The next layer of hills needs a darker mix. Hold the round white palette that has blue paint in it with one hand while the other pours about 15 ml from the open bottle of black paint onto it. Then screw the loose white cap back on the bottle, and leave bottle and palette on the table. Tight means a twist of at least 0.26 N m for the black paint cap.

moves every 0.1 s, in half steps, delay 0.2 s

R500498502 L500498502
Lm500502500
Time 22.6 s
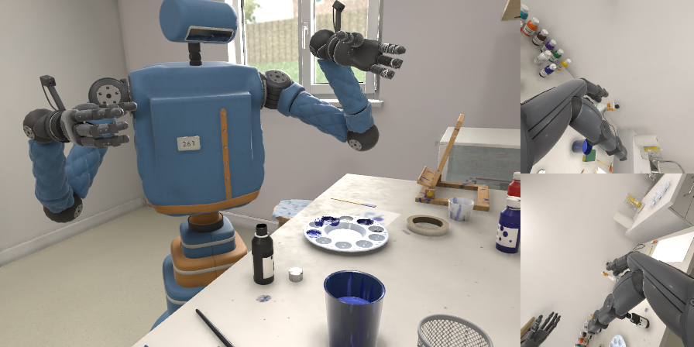C516 R435519416598489513515511402096t517487622i529606624m506607625r482607621e361585476 L553494437477499403410462522096t517513622i529394624m506393625r482393621e572551511

Lm500519499r501511502
Lm500544486r504542495
Li500501500m500555464r505563468
Lm500541458r504551450
Lm500517470r501523457
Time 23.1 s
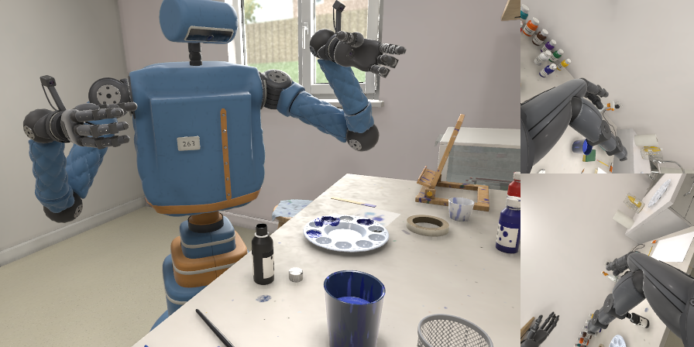C516 R435519416598489513515511402096t517487622i529606624m506607625r482607621e361585476 L553494436477499403410462522080t517513622i529395624m506439609r486438613e572551511

Lm500504487
Lm500501494r500501493
Li500501501m500500495r500499495
R504508499498500502500t500506502i499494501m500494500r501494500 L502506502503504492500t500494502i499511502
